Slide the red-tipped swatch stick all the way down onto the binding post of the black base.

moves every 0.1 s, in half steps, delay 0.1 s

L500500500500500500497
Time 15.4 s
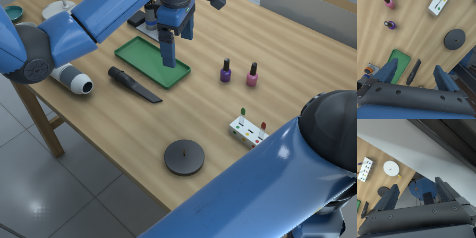C552 R529618294500600500499500400094e462585257 L491633408501600500461500408094e429593361

L503502494504506502500
L512506486510518502492
L518510478518528502500
R499498499 L522514471522536504493
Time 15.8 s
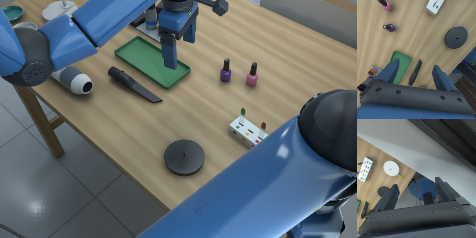C552 R529618294500600500499500400094e462585257 L493634406500600505452504412086e429593360

L528518463527542505500
L536518459531550504492
R500500500 L537520455534556504500
L539522454535556506493
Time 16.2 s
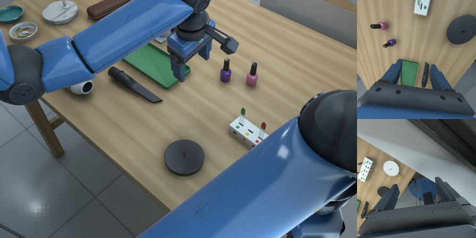C552 R529618294500600500499500400094e462585257 L501639397503595530422521441071e426596350

L540522452535556506500
L543520452535558506493
L543520452535558506500
L545520451535558506492
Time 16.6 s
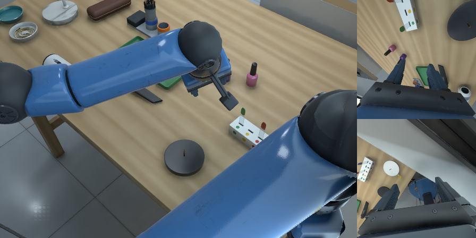C552 R529618294500600500499500400094e462585257 L511644386516585550404526487057e422598343

L543520449535556506500
L545520448535556506493
L545520448534558504500
L545518448534558504495
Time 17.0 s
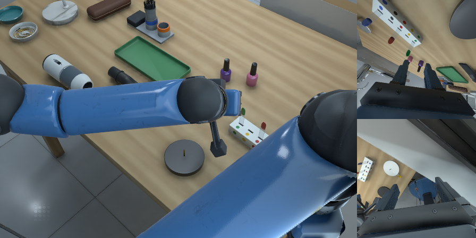C552 R529618294500600500499500400094e462585257 L521648375537571560408518535042e419599339

L539518451531552504500
L534516458527544505497
L527512464522536504500
L522510471517528504500
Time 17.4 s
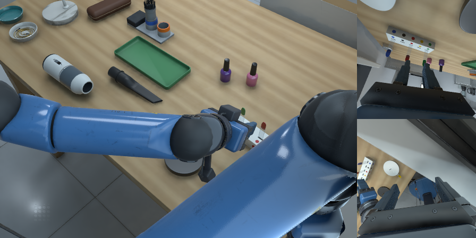C552 R529618294500600500499500400094e462585257 L528652365555560558425504566034e418599337

L515508481510520502500
hold
L500500497501502499500
hold
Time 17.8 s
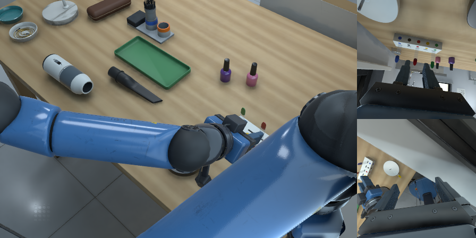C552 R529618294500600500499500400094e462585257 L530653363560557556432500573034e418599337

L500500500500500500500
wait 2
L500500503500500500490
L508506509
L518512513
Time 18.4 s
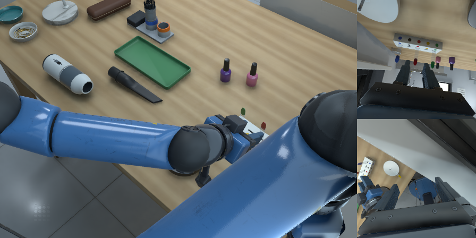C552 R529618294500600500499500400094e462585257 L531653363560557556432500573034e419599337

L525516518
L527518521
L525520521
L519516518
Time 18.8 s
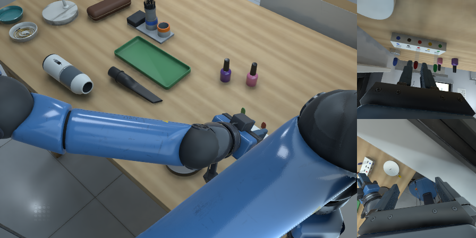C552 R529618294500600500499500400094e462585257 L535656367560557556432500573024e424598337

L515512513
L508508509
L504502504
L500500500
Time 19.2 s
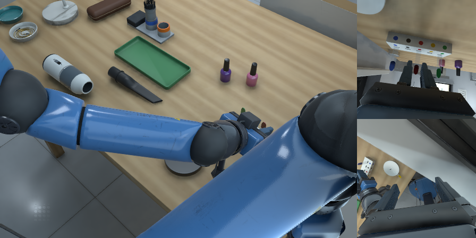C552 R529618294500600500499500400094e462585257 L539659370560557556432500573024e430596338

hold
L499500499499500501485
hold
L500498500500500500500
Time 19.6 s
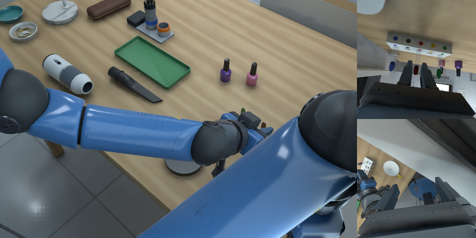C552 R529618294500600500499500400094e462585257 L539660370560558556432500573024e430596338

hold
hold
L500500500
hold
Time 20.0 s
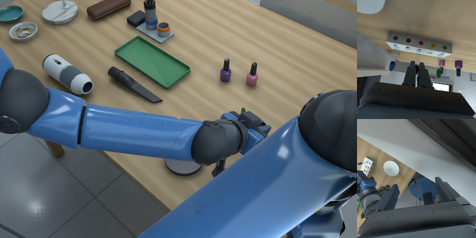C552 R529618294500600500499500400094e462585257 L539659370560558556432500573011e430596338

L500500500500500500497
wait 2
L500488500
L500474500
L499462501
L497454500499498499500
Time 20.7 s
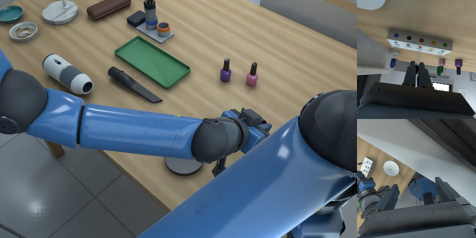C552 R529618294500600500499500400094e462585257 L539657370560558556432500573011e429596338

L492454500494494497500
L482462498487486495500
L468476497475474490500
L453492497462462486500
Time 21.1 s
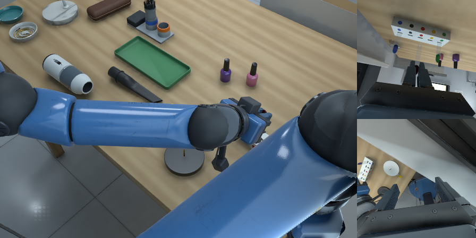C552 R529618294500600500499500400094e462585257 L536647370557560556426508567011e423598338

L441506495453452481500
L434514493447446478500
L431518493444444478500
L431518493443442479500
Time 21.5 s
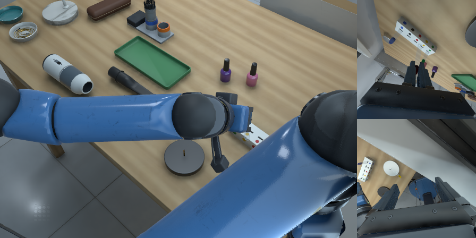C552 R529618294500600500499500400094e462585257 L523648368547572550412538528011e414600339

L432518491443442479500
L433516489444444478500
L433516489444444478500
L435516489444444478500
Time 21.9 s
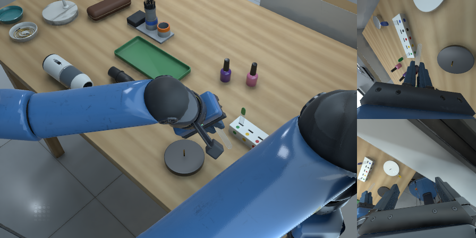C552 R529618294500600500499500400094e462585257 L510652366542583537418552477011e406601339

L435514489443444479500
L435514489443444479500
L438512489444444478500
L438512489444444478500
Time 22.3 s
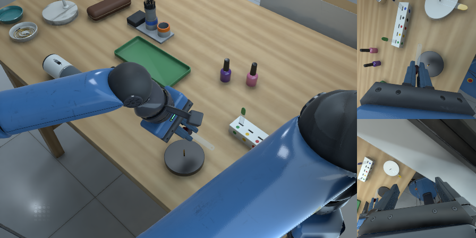C552 R529618294500600500499500400094e462585257 L496655364544588518447541426011e391601337

L442514490449446479500
L448516491454452482500
L461522493465464486500
L475526496475476490500
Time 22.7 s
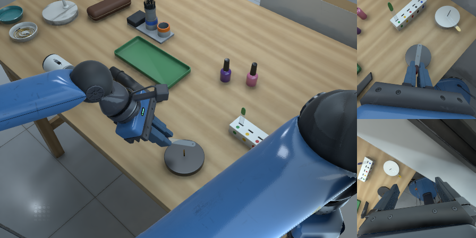C552 R529618294500600500499500400094e462585257 L483658362553584503488511401011e378599331

L487526498487488495500
L496522498
L499514501500500500500
hold
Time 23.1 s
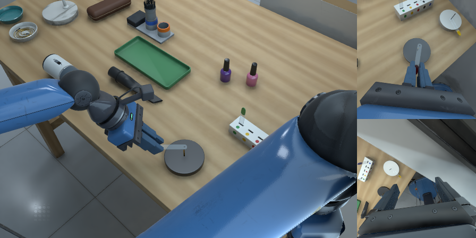C552 R529618294500600500499500400094e462585257 L479664361557582500500500400011e375598328

L500502500
hold
hold
hold
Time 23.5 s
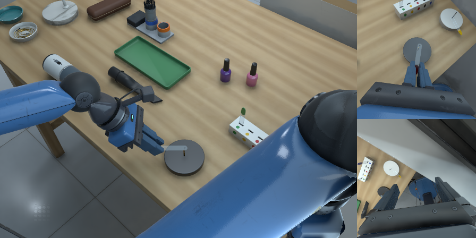C552 R529618294500600500499500400094e462585257 L480664361557582500499500400011e375598328

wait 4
L497504500
L497508503
L499508501
L499506501
L499506501
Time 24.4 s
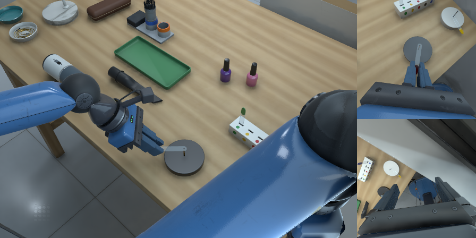C552 R529618294500600500499500400094e462585257 L479666361557582500499500400011e376598328

L500504500
L500504500
hold
L500502500
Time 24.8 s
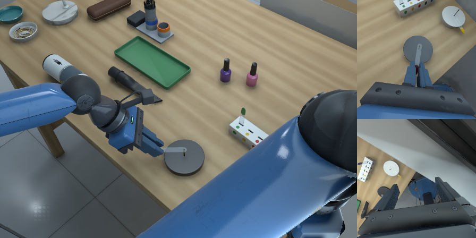C552 R529618294500600500499500400094e462585257 L479667361557582500499500400011e376598328

L500504500
L500506500
L500506500
hold
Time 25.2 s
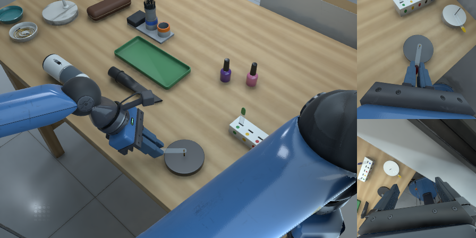C552 R529618294500600500499500400094e462585257 L479668361557582500499500400011e376598328

hold
hold
L500506500
L500512500
L500514500
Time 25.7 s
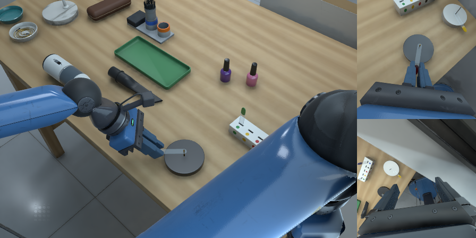C552 R529618294500600500499500400094e462585257 L479669361557582500499500400011e376598328

L499514499
L500514500
L500510500
L500506500
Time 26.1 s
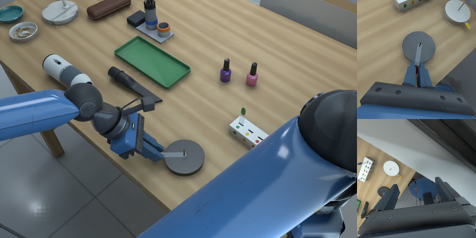C552 R529618294500600500499500400094e462585257 L479672361557582500499500400011e377599329

L500504500
hold
hold
L499500499500500500519
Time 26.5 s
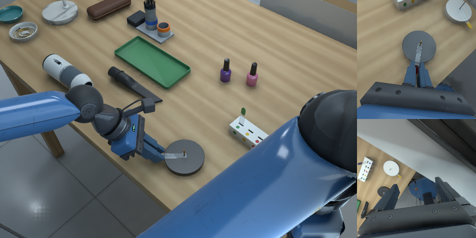C552 R529618294500600500499500400094e462585257 L479673361558582500499500400011e378599329

hold
L500500500
hold
hold
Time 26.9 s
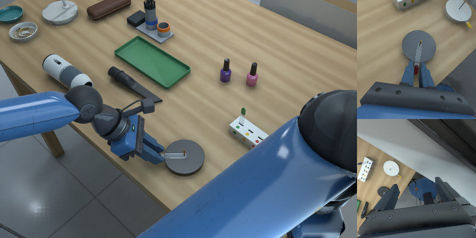C552 R529618294500600500499500400094e462585257 L479673361558582500499500400030e377599329

hold
L500498500
L499490501
L497480500
L493464498
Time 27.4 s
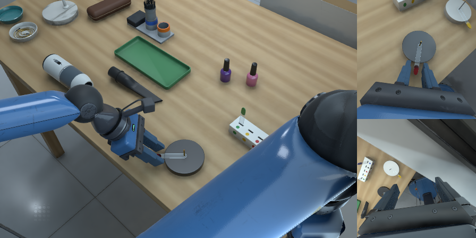C552 R529618294500600500499500400094e462585257 L479672362558582500499500400030e377598328

L489448500
L484438501
L482434501
L483444499
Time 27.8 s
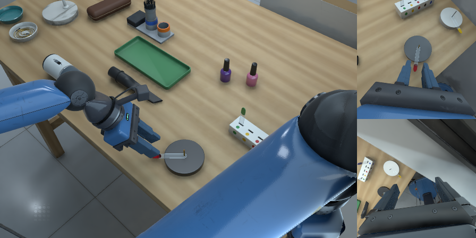C552 R529618294500600500499500400094e462585257 L476660361558582500499500400030e372597325

L489456500
L494476500
hold
hold
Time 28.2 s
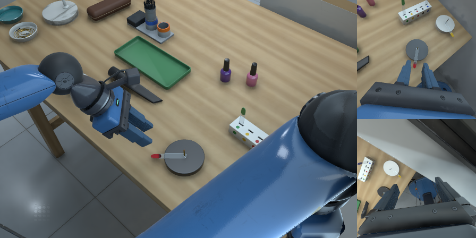C552 R529618294500600500499500400094e462585257 L474652361558582500499500400030e370596324

hold
hold
hold
hold
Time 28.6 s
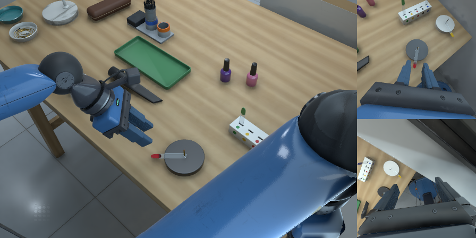C552 R529618294500600500499500400094e462585257 L474652361557582500499500400030e370596324

hold
hold
hold
hold
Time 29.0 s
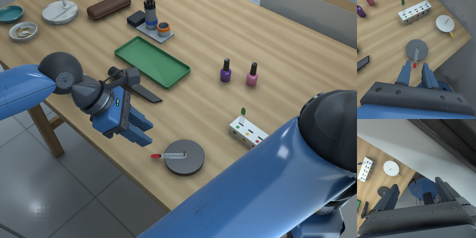C552 R529618294500600500499500400094e462585257 L474652361558582500499500400030e370596324

done
